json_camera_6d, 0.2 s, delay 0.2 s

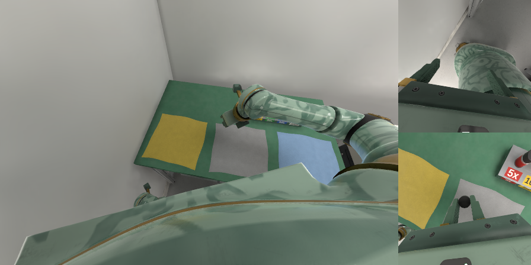R 125 -46 565, -15 18 97, 90 -38 21, 26. L -204 380 695, -1 48 88, 97 -21 12, 110. Base. Camera 1352, 0 -48 -88
{"right": {"position": [0.125, -0.046, 0.565], "rotation": [-0.412, -0.905, 0.104, 0.899, -0.385, 0.209], "gripper": 0.026}, "left": {"position": [-0.204, 0.380, 0.695], "rotation": [-0.240, -0.851, 0.467, 0.971, -0.208, 0.120], "gripper": 0.110}, "base": [0.000, 0.000, 0.000]}

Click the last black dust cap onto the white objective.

{"right": {"position": [0.204, -0.089, 0.575], "rotation": [-0.212, -0.968, 0.135, 0.975, -0.199, 0.101], "gripper": 0.000}, "left": {"position": [-0.204, 0.380, 0.695], "rotation": [-0.240, -0.851, 0.467, 0.971, -0.208, 0.120], "gripper": 0.110}, "base": [0.000, 0.000, 0.000]}
